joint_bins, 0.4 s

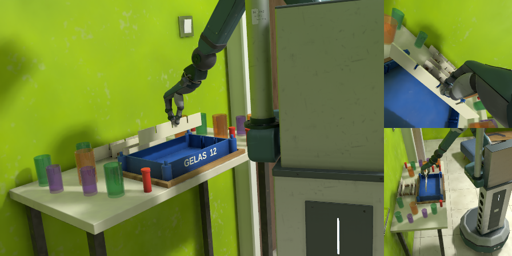R joints -73 24 118 -2 1, 205 531 139, 1 7 -100, 31 95 7, 0, tips 15 40 124, 21 53 126, 5 54 125. Torso joints 612. Base. Camera -997 -59 411, 89 39 -22, 39 -92 -8

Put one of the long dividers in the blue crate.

128 135 129 122 128 0 128 128 128 128 128 128 128 128 128 128 128 128 128
